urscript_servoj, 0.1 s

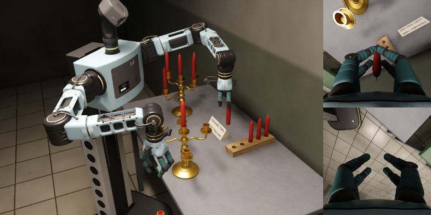R joints 89 67 -84 104 91 -95 40, 464 -319 1061, -1 0 -100, 100 -5 -1, 28, tips 19 -22 131, 19 22 131, -19 22 131, -19 -22 131. L joints 108 43 -107 95 102 -85 -21, 505 194 1073, 1 1 -100, -34 94 0, 0, tips 19 6 130, 19 -7 130, -19 -17 131, -19 17 131. Torso joints 768. Base. Camera 993 -1059 1828, -48 72 -50, 85 52 -7
servoj([1.5491, 1.1734, -1.4648, 1.8170, 1.5861, -1.6587, 0.6953]) # right
rq_move(190) # right
set_thumb([0.019, -0.022, 0.131]) # right
set_index([0.019, 0.022, 0.131]) # right
set_middle([-0.019, 0.022, 0.131]) # right
set_ring([-0.019, -0.022, 0.131]) # right
servoj([1.8815, 0.7561, -1.8588, 1.6544, 1.7792, -1.4812, -0.3630]) # left
rq_move(255) # left
set_thumb([0.019, 0.006, 0.130]) # left
set_index([0.019, -0.007, 0.130]) # left
set_middle([-0.019, -0.017, 0.131]) # left
set_ring([-0.019, 0.017, 0.131]) # left
set_torso([0.768])
set_base([0.000, 0.000, 0.0000])

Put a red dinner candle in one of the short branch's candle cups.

servoj([1.5490, 1.1739, -1.4648, 1.8174, 1.5858, -1.6579, 0.6950]) # right
rq_move(191) # right
servoj([1.9573, 0.6641, -1.7754, 1.6809, 1.8726, -1.5820, -0.2772]) # left
rq_move(254) # left
set_thumb([0.019, 0.003, 0.129]) # left
set_index([0.019, -0.003, 0.130]) # left
set_middle([-0.019, -0.012, 0.130]) # left
set_ring([-0.019, 0.012, 0.130]) # left
set_base([0.000, 0.000, -0.0002])
